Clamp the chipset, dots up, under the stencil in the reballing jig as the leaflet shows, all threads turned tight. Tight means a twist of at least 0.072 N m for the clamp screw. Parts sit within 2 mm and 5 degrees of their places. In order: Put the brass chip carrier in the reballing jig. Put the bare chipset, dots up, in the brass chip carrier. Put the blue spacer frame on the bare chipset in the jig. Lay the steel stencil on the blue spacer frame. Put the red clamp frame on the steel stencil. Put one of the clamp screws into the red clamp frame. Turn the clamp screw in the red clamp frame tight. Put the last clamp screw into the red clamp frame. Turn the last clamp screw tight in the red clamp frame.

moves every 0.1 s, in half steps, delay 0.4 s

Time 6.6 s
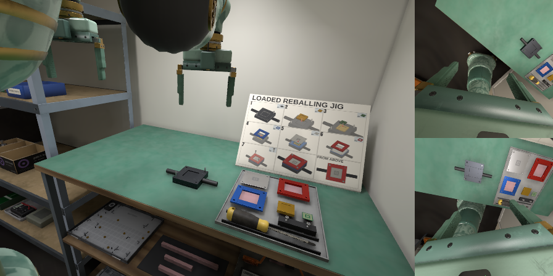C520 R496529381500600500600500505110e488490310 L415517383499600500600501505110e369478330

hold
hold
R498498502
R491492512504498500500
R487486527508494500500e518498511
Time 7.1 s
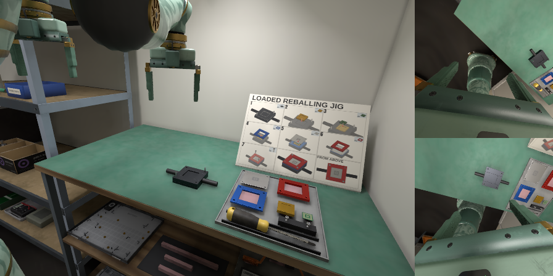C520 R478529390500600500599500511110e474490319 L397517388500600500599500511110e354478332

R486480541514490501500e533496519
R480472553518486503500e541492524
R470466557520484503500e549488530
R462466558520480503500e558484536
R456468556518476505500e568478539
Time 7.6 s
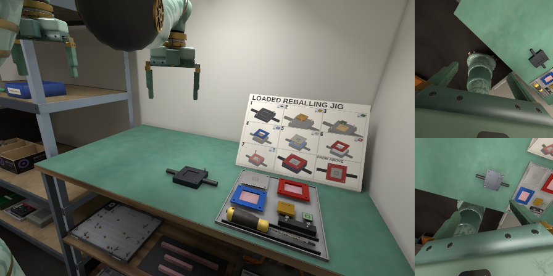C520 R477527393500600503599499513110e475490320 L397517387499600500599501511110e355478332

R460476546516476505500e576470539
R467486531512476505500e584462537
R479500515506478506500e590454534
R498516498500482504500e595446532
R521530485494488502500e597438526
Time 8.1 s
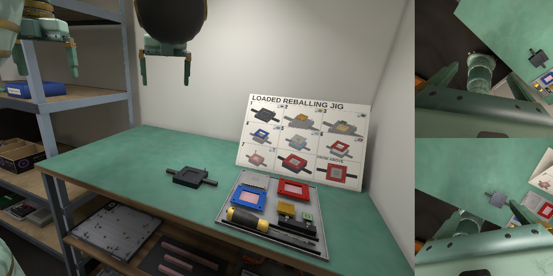C520 R470520406496598518596498527110e489486329 L397517387499600500599501511110e355478332

R549542470488496501500e597430518
R580548459484506501500e594422508
R608550449480514501500e592418496
R630546441480524499500e586418488
R645540434480532497500e579418479
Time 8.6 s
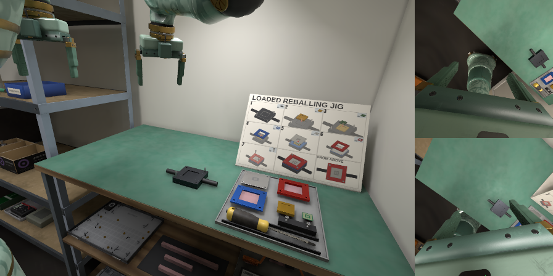C520 R466522411490597522589499545110e513473339 L397517387499600500599501511110e355478332

R653532430482538499500e571420469
R657522427486544499500e562424461
R653512424488548497500e552430458
R641504424492546496500e544438454
R629500427496544496500e536446454
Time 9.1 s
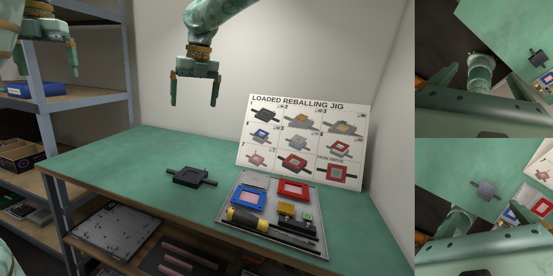C520 R497534397494600507596504529110e537452337 L397517387499600500599501511110e355478332

R609496431498540496500e528456457
R590494440498534496500e520464461
R570494449500528496500e515474469
R552494462500522498500
R531496477500512498500
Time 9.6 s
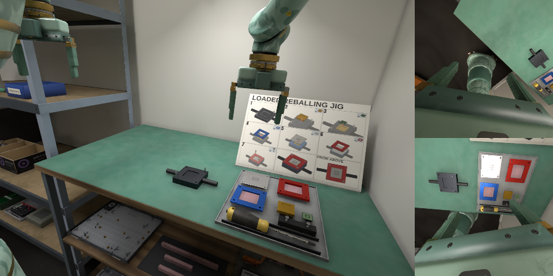C520 R537538377498600500599502486110e550434326 L398517387499600500599501511110e355478332

R512498490
hold
R498500500500500500500
hold
hold
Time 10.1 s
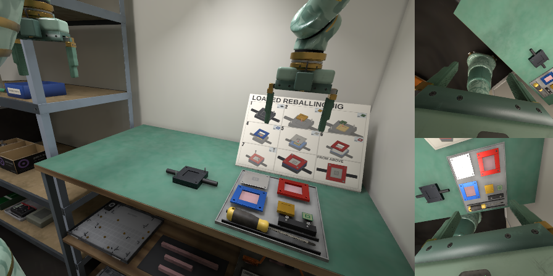C520 R555536366500600500593500463110e554427318 L397517387499600500599501511110e355478332

R500502500e500504500 L500504500e496504502
R500512500e500516498 L500512500e490510506
R498524500e500528496 L498524498e488520506
R500534500e500538496 L498534500e488528506
R500542500e500546498 L498544500e488534508
R500550498e498550500 L500552500e488536506
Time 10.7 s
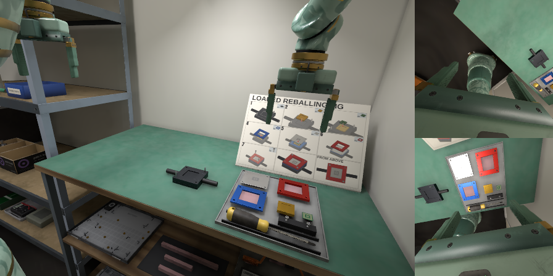C520 R555537365500600500593500462110e554427318 L398517387499600500599501511110e354478332

R500546500e498548500 L500546498e490536506
R500540500e500542500 L500540500e492536506
R500542498e500542500 L500542500e492536506
R500540498e500542498 L500540498e492536506
R500538500e500542498 L500538498e492536506
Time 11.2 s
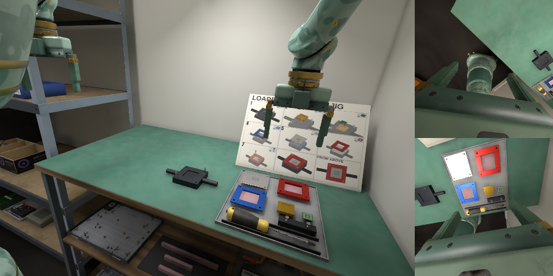C520 R555547365500600500593500462110e554438317 L397528387499600500599501511110e351486334

R500536500e500540498 L500538500e492536506
R500540500e500542500 L498540500e492536506
R500538500e500540500 L498538500e492536508
R498538500e500540500 L498538500e492536508
R500540498e500540500 L500540498e492536508
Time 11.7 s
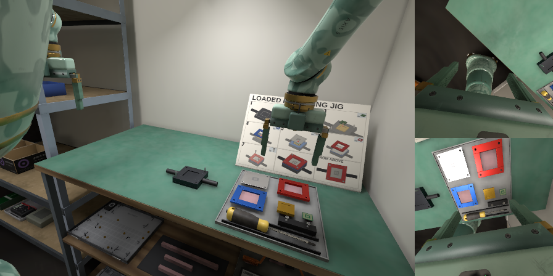C520 R555558365500600500593500462110e554450317 L398538387499600500599501511110e349496335

R500542498e500542502 L500542498e490534508
R500540500e500542500 L500540500e490534508
R498540500e500542500 L500540500e490534510
R498538500e500540500 L500538498e490534510
R500538500e500540500 L500540498e489532512
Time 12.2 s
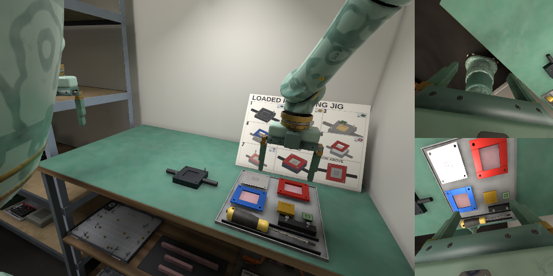C520 R555570365500600500593500462110e555461317 L397551387499600500599501511110e347506337

R500538498e500538500 L500538500e487528515
R500532500e502534500 L498532500e485526517
R500522500e504524498 L498522500e485518519
R500510500e502514498 Le487504517
hold
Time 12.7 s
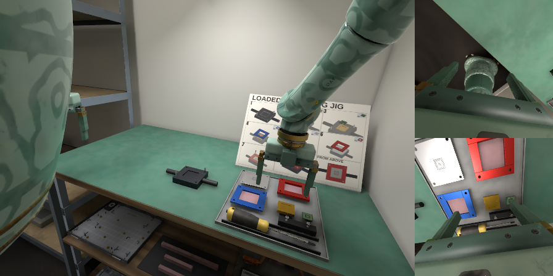C520 R555580365500600500593500462110e555472317 L398561387499600500599501511110e344515340

R500500498
L500502498
hold
R500500500500500500460
R504500494500502500460
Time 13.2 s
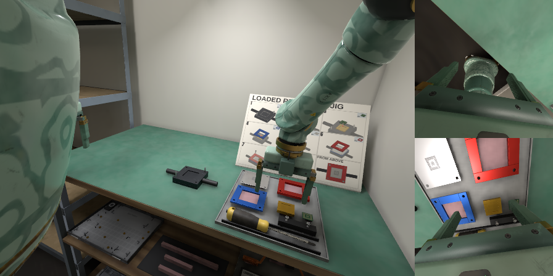C520 R555586365500600500593500462110e555478317 L397566387499600500599501511110e341518344

R511498486500502500460
R515498479500502500480
R517498477500504500500
R513498483
hold
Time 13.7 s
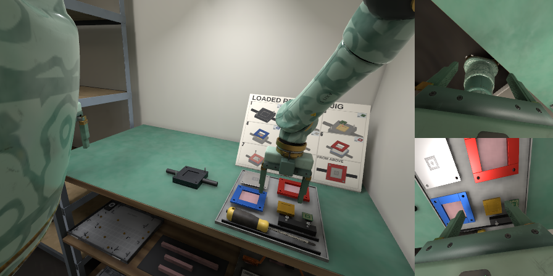C520 R555586365500600500593500462089e555477317 L397567387499600500599501511110e341518344

hold
hold
hold
hold
hold
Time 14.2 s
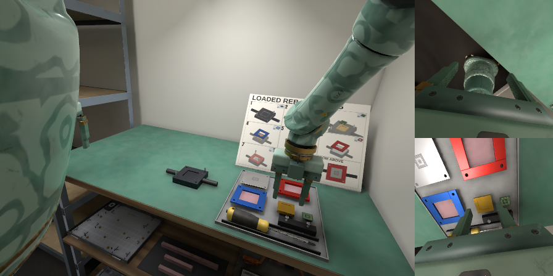C520 R559586361500600500592500460054e556475315 L397567387499600500599501511110e341518344

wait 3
R498498500
hold
hold
R500500498
R500504498
R500510500
R500520500500500502500
R500528500
R500526500
R498516500
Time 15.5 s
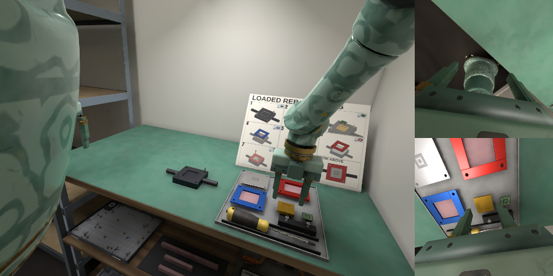C520 R559586361500600500592500460054e556475315 L397567387499600500599501511110e341518344

R500508498
hold
hold
hold
hold
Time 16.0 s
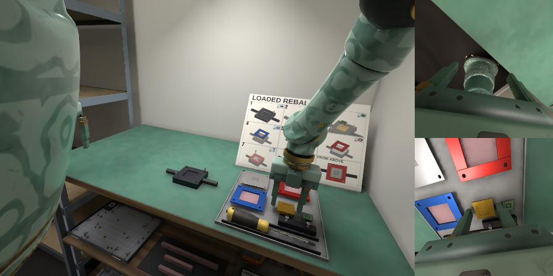C520 R559592361499600500592501460054e555480317 L397567387499600500599501511110e341518344

hold
hold
R498498500500500500480
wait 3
R500494500
R500486500
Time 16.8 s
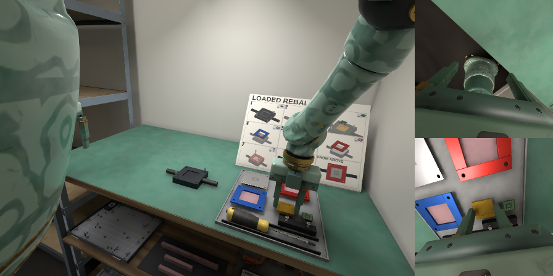C520 R559592361499600500592501460042e555480317 L397567387499600500599501511110e341518344

R500476500
R500466500
R494464504
R482470511
R463482520
R447490528
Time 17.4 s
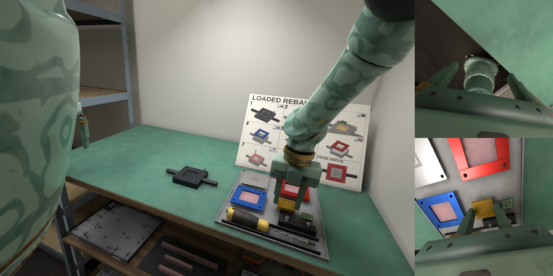C520 R559590361499600500592501460042e555478316 L397567387499600500599501511110e341518344

R433496537500498500500
R424498543
R418498547
R418498545
R416498548
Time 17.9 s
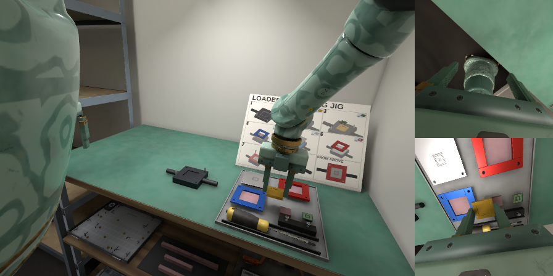C520 R550583366499600500592501460042e556476316 L397567387499600500599501511110e341518344

R414498548
R414498548
R416498548
R416498548
R416500546
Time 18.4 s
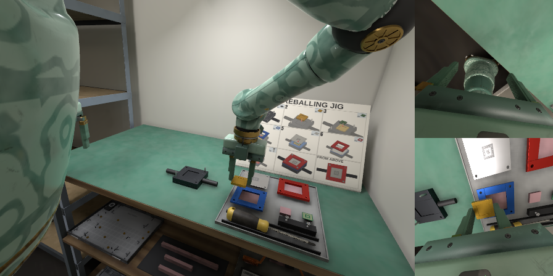C520 R527583379499600500592501460042e552486323 L397567387499600500599501511110e341518344

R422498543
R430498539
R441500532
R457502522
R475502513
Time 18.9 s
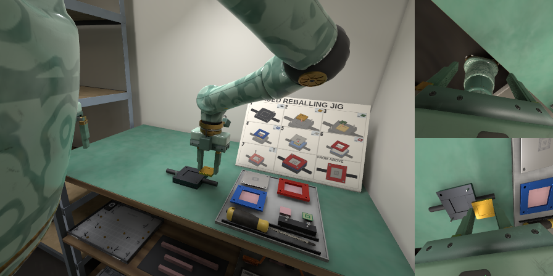C520 R506583390499600500592501461042e542499335 L397567387499600500599501511110e341518344

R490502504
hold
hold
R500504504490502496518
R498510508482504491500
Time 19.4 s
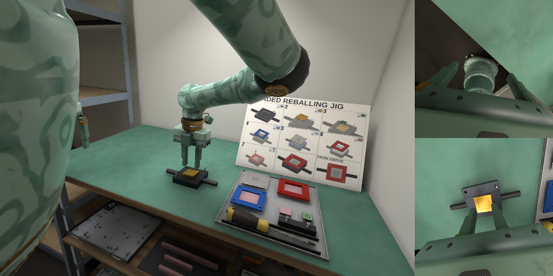C520 R492584398499600500592500461034e533504343 L397567387499600500599501511110e341518344

R498514506486502493500
R498516500
R502518496
R502520496
R500518498
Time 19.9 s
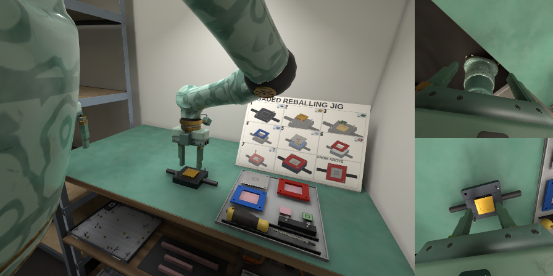C520 R491586399503600492591494459052e529506347 L397567387499600500599501511110e341518344

R500512500
hold
R500500498
hold
hold
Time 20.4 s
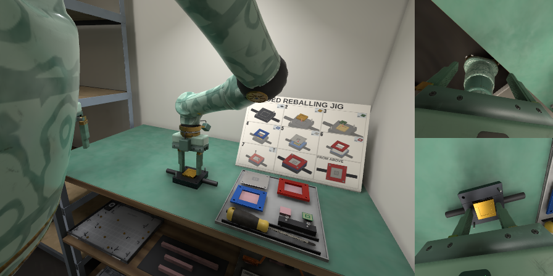C520 R491591399504599490591493459052e526508348 L397567387499600500599501511110e341518344

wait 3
R500500498504500502500
R502498498510500504500
R502498498512498503500
R502498498512498503500
R502498498508500504500
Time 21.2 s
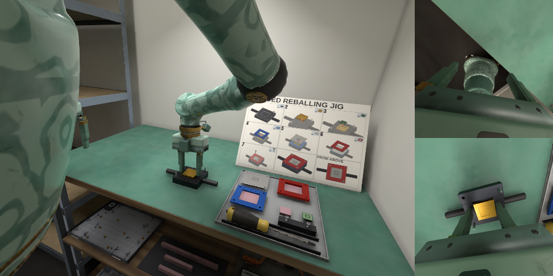C520 R491591399503600491591493459052e526508348 L397567387499600500599501511110e341518344

hold
hold
hold
hold
hold
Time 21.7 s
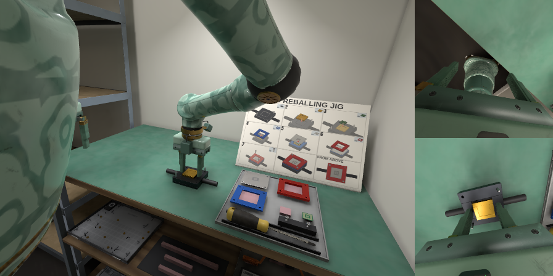C520 R492591399500600500592500460052e530508344 L397567387499600500599501511110e341518344

hold
hold
hold
R500498498
hold
hold
hold
R502500500500500500482
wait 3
R500496500
R500492500
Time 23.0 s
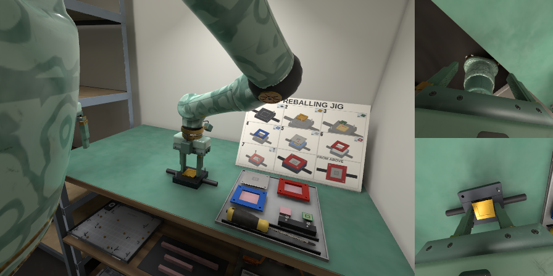C520 R492591398500600500591500460042e530508343 L397567387499600500599501511110e341518344

R500488500
R500486500500498500500
R500488500
R500492500
hold
hold
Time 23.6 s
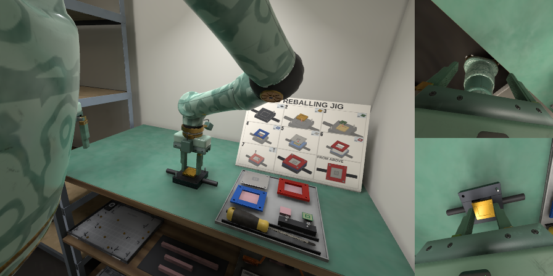C520 R492589399500600500591500460042e531507343 L397567387499600500599501511110e341518344

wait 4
R500502500502500496500
R500504502504500492500
R500506502504500490500
R500506500504500492500
R500506500
